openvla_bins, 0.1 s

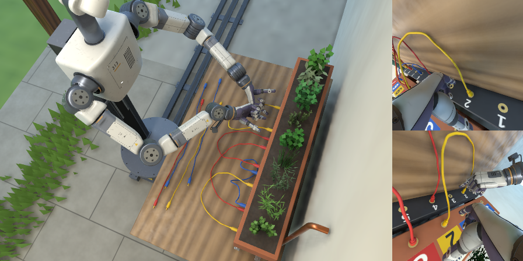R 287 -30 1370, 88 46 -14, 38 -48 79, 70, tips 15 -11 123, 17 105 124, 6 44 77, -10 40 67, -21 39 60. L 361 -138 1525, 96 26 -7, 22 -92 -32, 71, tips 15 12 123, 15 -105 124, 6 -44 74, -10 -40 66, -21 -39 59. Base. Camera 1422, -10 -42 -90

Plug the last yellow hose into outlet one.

128 128 128 128 128 128 190 128 128 128 128 128 128 128 128 128 128 128 128 128 128 128 128 128 128 128 128 128 190 128 128 128 128 128 128 128 128 128 128 128 128 128 128 128 128 128 128
